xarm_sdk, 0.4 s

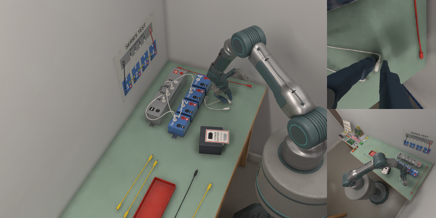R 501 -345 28, -22 -31 -93, -53 -76 38, 18. Camera -12 893 1447, 41 -52 -75, -83 -56 -7
arm.set_servo_cartesian([501.5, -345.1, 28.0, 157.9, 0.3, -34.7])
arm.set_gripper_position(169)

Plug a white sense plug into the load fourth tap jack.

arm.set_servo_cartesian([498.7, -348.9, 6.4, 157.9, -0.1, -34.7])
arm.set_gripper_position(130)
